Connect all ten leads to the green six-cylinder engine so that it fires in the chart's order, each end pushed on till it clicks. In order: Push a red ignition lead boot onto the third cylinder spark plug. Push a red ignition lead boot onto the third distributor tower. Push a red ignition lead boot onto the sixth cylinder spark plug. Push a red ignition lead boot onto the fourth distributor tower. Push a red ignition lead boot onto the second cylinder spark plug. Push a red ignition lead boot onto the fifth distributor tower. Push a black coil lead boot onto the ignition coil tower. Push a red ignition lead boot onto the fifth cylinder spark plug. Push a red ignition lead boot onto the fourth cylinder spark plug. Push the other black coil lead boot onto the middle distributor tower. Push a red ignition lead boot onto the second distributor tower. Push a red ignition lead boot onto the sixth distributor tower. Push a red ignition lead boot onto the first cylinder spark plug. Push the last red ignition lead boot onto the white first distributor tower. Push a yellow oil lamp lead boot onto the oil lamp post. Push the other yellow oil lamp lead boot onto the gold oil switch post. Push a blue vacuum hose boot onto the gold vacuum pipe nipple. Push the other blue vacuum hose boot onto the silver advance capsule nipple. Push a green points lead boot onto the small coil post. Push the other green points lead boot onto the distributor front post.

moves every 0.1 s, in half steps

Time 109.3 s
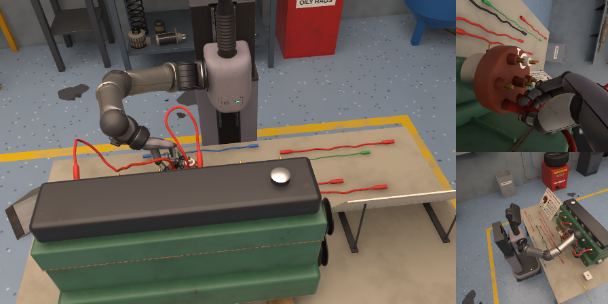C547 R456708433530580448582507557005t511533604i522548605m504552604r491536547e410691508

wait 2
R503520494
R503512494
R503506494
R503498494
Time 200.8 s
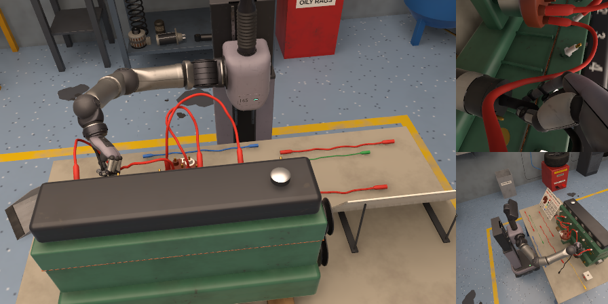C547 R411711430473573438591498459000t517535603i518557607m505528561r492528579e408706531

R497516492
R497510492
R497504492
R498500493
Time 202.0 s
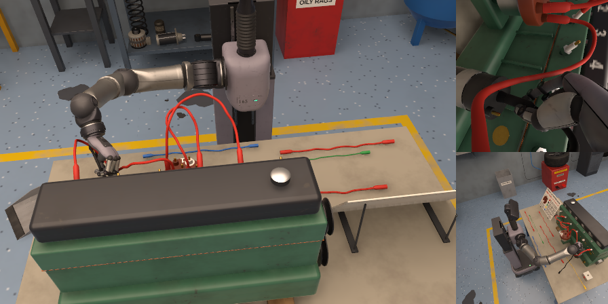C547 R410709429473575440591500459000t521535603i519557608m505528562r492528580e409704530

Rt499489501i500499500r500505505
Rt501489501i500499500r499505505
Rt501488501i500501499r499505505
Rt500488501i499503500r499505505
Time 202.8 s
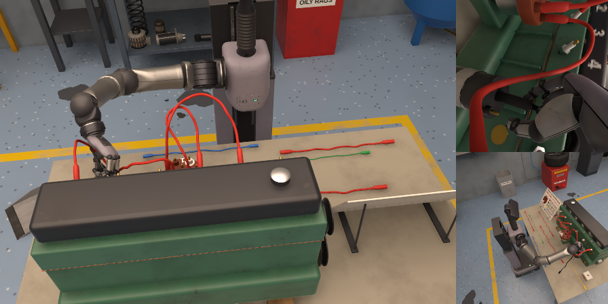C547 R410709429473575439591500459017t519515604i518560607m504530565r491534587e409704530

hold
Rr500506504
Rr500506504
Rr499507504
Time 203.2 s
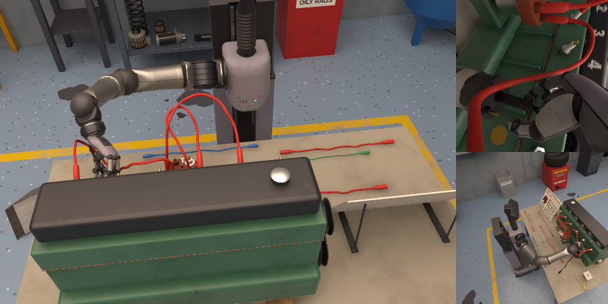C547 R410709429473575439591500459016t518516604i518560606m504529564r491541593e409704530

Rr499507504
Rt499501501r499507503
Rr500507503
Rr500507503
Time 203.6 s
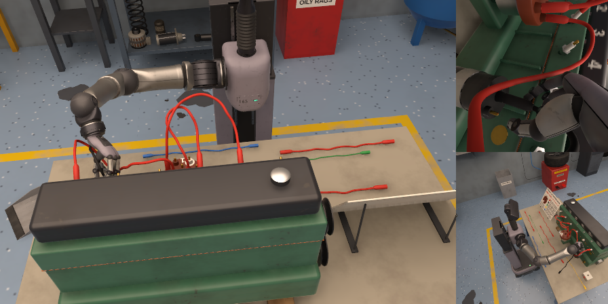C547 R410709429473575439591500459016t517516605i518560606m504529564r490550597e409704530

Rt500501500r500508503
Rr499507502
Rr499505502
R501496501r500504502
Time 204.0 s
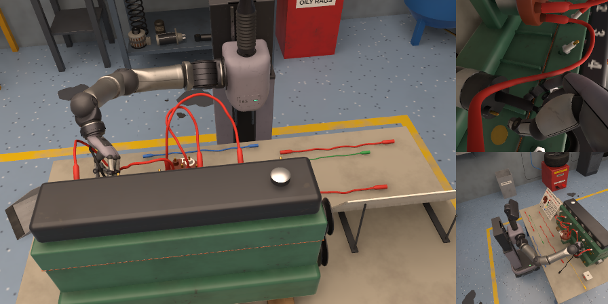C547 R410709429473575439591500459015t517517605i518560606m504529564r489559601e409704530

R503494503
R506488508r500502501
R509482517
R513468528
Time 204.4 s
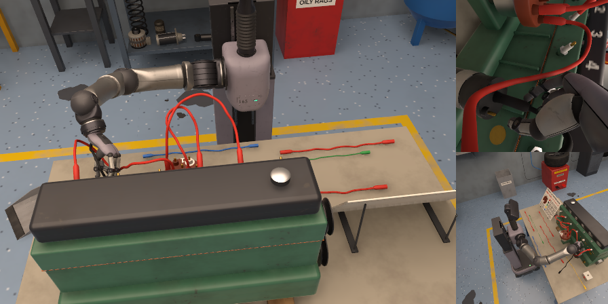C547 R411707431473575440591500459015t517517605i518560606m504529564r489561602e409704531

R517456537
R517432540
R517412540
R513388533
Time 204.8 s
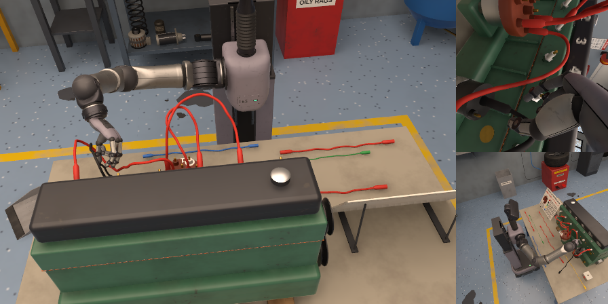C547 R413697437473575439591500459015t517517605i518560606m504529564r489561602e408702533

R508374529500502500500
R508376527501502499500
R513394528501506496500e527450479
R526444534505510488500
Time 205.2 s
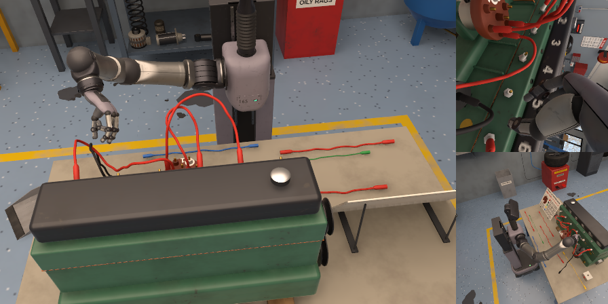C547 R415679441473575440590499457015t517517605i518560606m504529564r489561602e412693530

R537498539509518481500
R550552546513524474500
R558586550514528470500
R566606552514530467500
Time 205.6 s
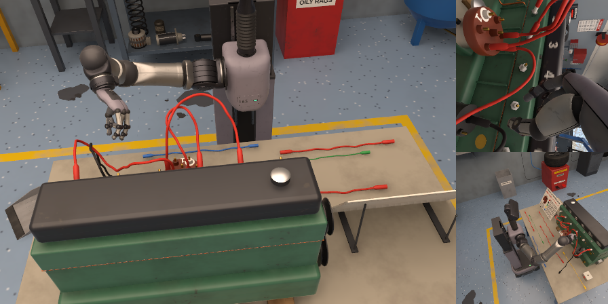C547 R422686448476582448584490446015t517517605i518560606m504529564r489561602e409698534

R569614555515532465500
R571618556517532467500
R571618556518532468500
R569618555520532469500
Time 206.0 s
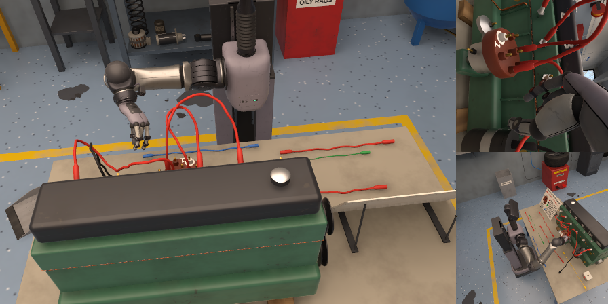C547 R432705456483589459570482431015t517517605i518560606m504529564r489561602e404712543

R566612552518532471500
R549582539515524478500
R531548523
hold
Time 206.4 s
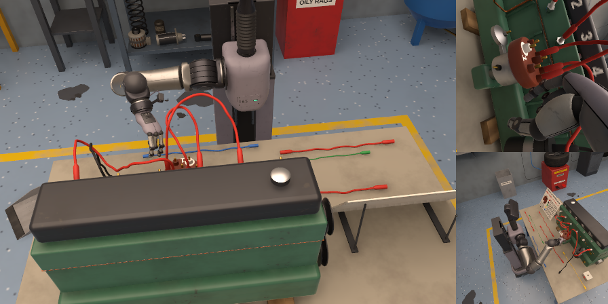C547 R439717462488594467559480422015t517517605i518560606m504529564r489561602e402720549

hold
hold
hold
Rt500507500i500504500r500505500
Rt498507501
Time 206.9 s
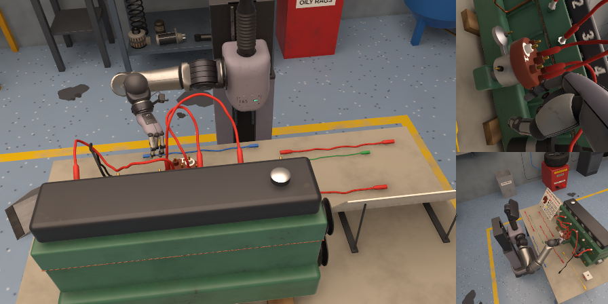C547 R440718462489594468558480421013t517520605i518562606m504529564r489563602e402720550

Rt498508501i500505500
Rt499509500
Rt501509499
hold
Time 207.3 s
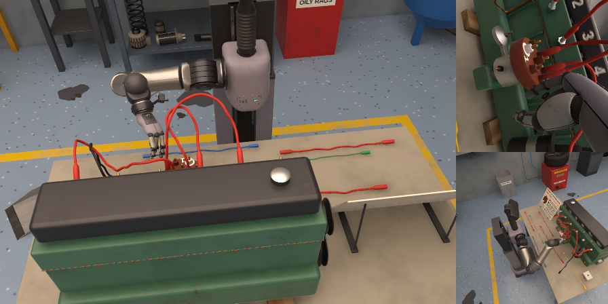C547 R440718462489594468558480421005t516530605i518566606m504529564r489566602e402720550

hold
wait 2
B500502500
B499506500
B498513500
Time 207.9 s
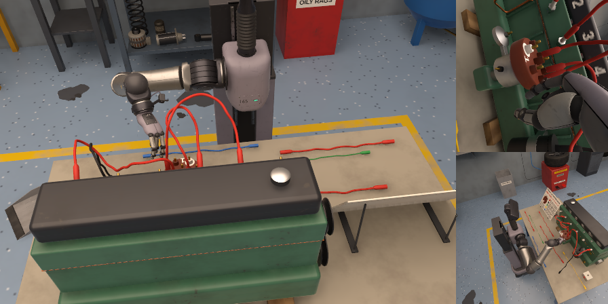C547 R440718462489594468558480421003t517532605i518566606m504529564r489566602e403720550

B496520500
B495528499
B494535499
B494541499
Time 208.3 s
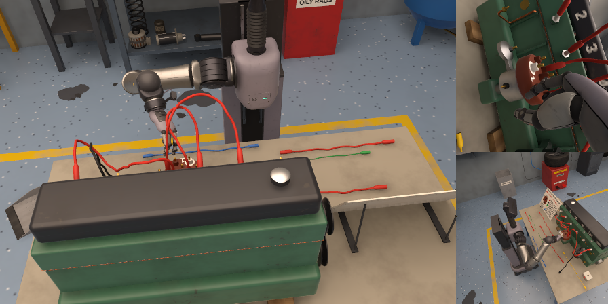C547 R451718465489594468558480421003t517532605i518566606m504529564r489566602e414720553

B493547500
B492553500
B490558499
B490562499
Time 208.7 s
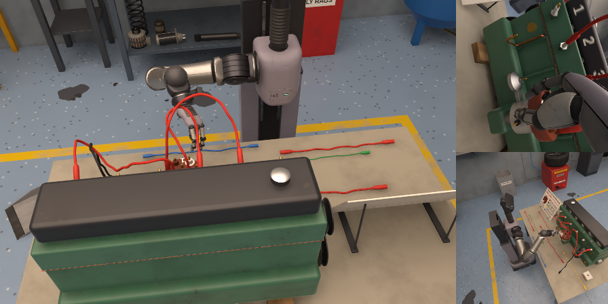C547 R468718469489594468558480421003t517532605i518566606m504529564r489566602e434720558

B489566499
B489569499
B488572499
R501498501 B488574499
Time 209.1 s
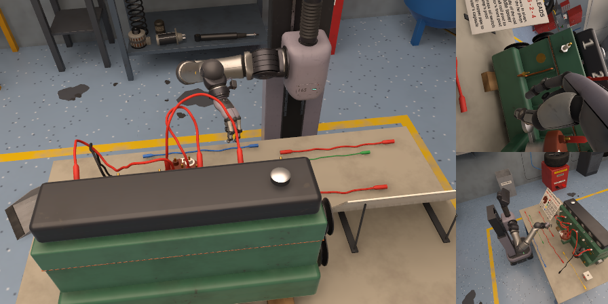C547 R499718477488594468558480421003t517532605i518566606m504529564r489566602e462720565

B488575499
B488575499
B488576499
B488575498
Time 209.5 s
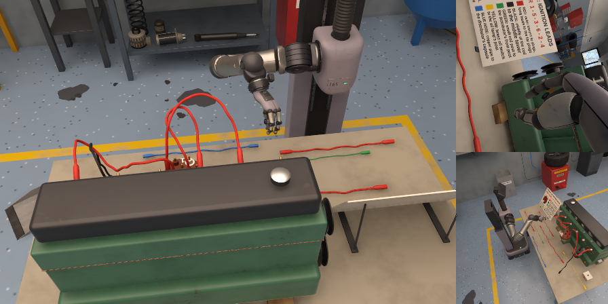C547 R529718485488594468558480421003t517532605i518566606m504529564r489566602e492720573

B488573498
B488571499
B489568499
B490564499
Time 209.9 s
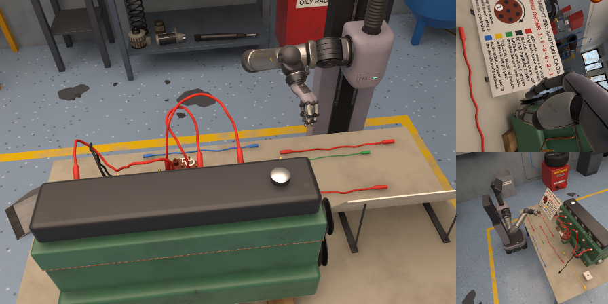C547 R557718492488594468557480421002t517532605i518566606m504529564r489566602e521720580

B490560499
B491555500
B492550499
B493544499
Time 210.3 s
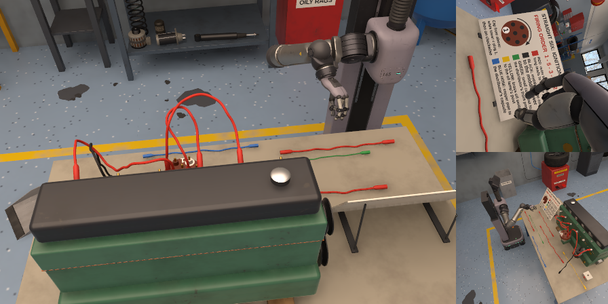C547 R580717498488594468557480421002t517532605i518566606m504529564r489566602e544721585

B493538499
B495531500
B496524500
B497517500
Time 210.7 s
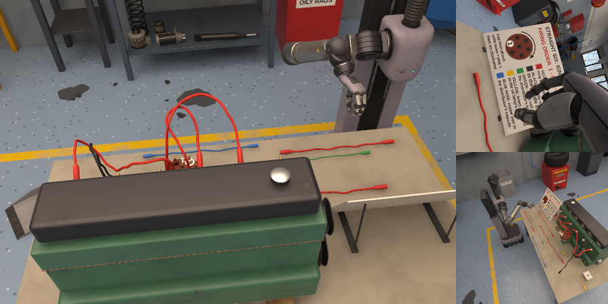C547 R593717501488594468557480420002t517532605i518566606m504529564r489566602e557721589

B498510500
hold
hold
hold
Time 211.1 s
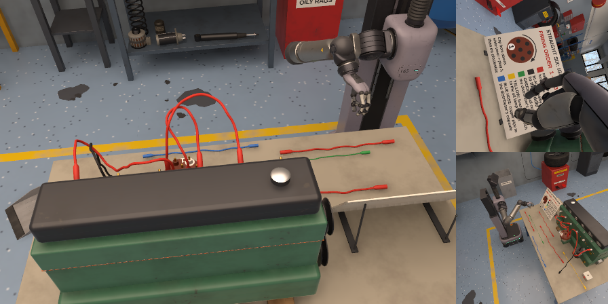C547 R596718502488594468557480420002t517532605i518566606m504529564r489566602e560721590

hold
hold
R513528477505508494500
R523558454511518488500
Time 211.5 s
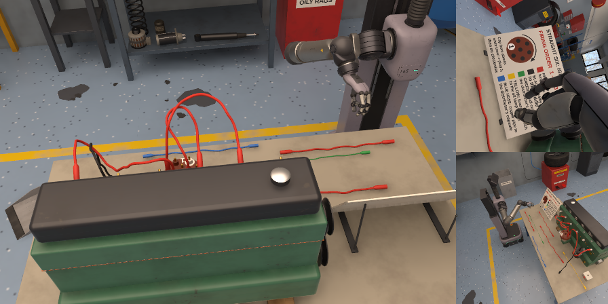C547 R596718501488594468557480420002t517532605i518566606m504529564r489566602e560720589

R534586433516526485500
R538594426519530482500
R539598425519530482500
R539598425518530481500
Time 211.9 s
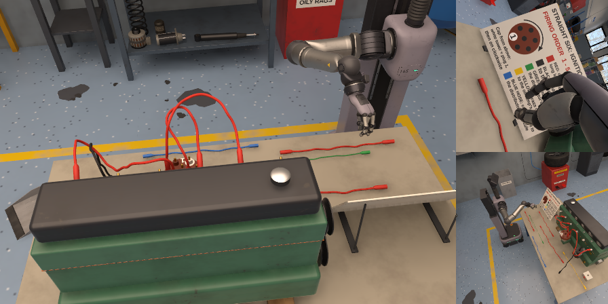C547 R600730492492597477545483412002t517532605i518566606m504529564r489566602e561715583

R540600423518530484500
R539600422518532484500
R539600422519532485500
R537598423519532485500
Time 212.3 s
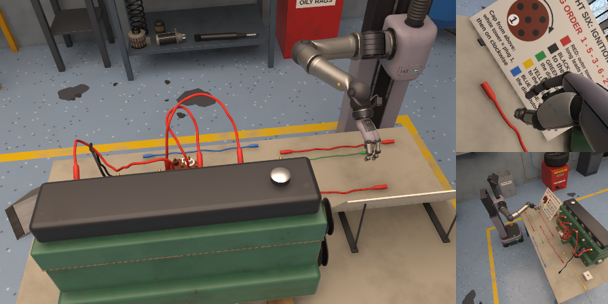C547 R606745481499599488529489405002t517532605i518566606m504529564r489566602e564709571

R539598425521530486500
R538594429519530488500
R530570446514522491500
hold
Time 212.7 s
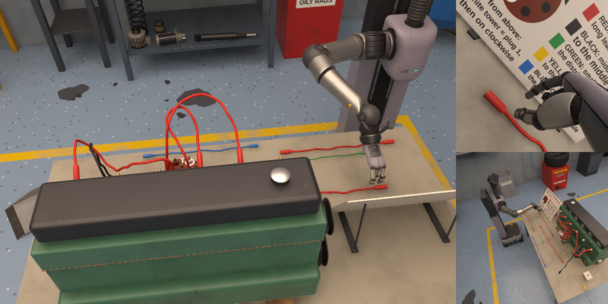C547 R612760469505600499512498401002t517532605i518566606m504529564r489566602e572705557

hold
R503502497
hold
hold
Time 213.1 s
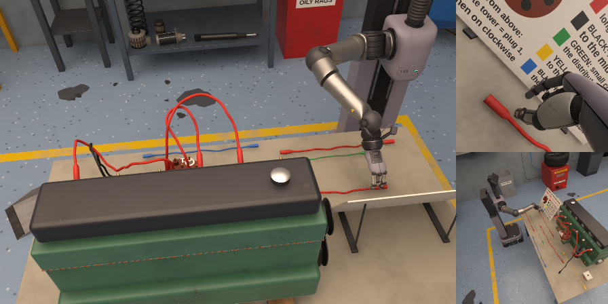C547 R613764467507600501509500400002t517532605i518566606m504529564r489566602e574705555

R509514508
R515530516e496514502
R518540519500502500500
R516540518
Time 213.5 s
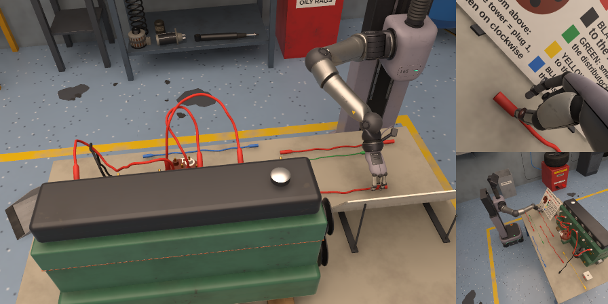C547 R615768468506600500508500400002t517532605i518566606m504529564r489566602e573706555

R512532511
R507528507
R504522504
R501520501
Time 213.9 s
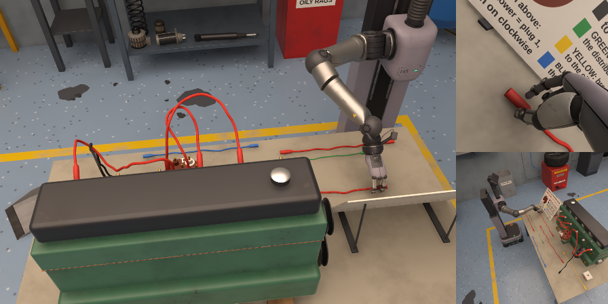C547 R616773469507600500508500400002t517532605i518566606m504529564r489566602e574708554

hold
hold
Ri499501499
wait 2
R501500501t500501499
R501496501
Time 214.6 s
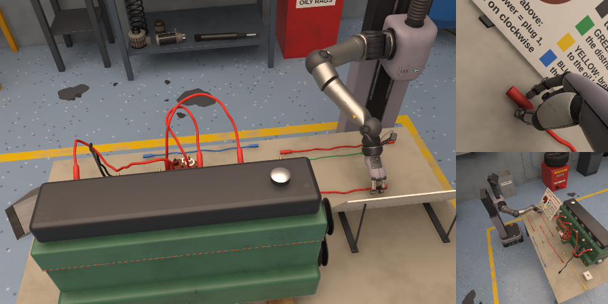C547 R616774470507600500508500400002t517533604i517567605m504529564r489566602e574708554

Rt501502499
Rt501502499
Rt500499501
hold
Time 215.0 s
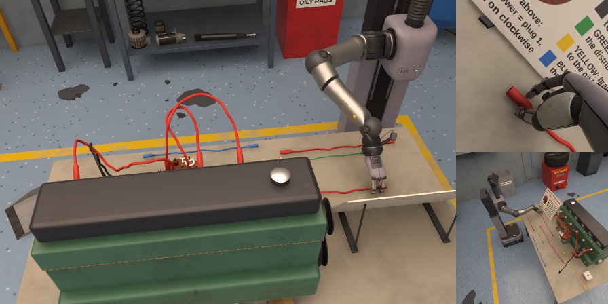C547 R616773470507600500508500400002t517534604i517567605m504529564r489566602e574708554

hold
hold
hold
Ri501495501
Ri502496501
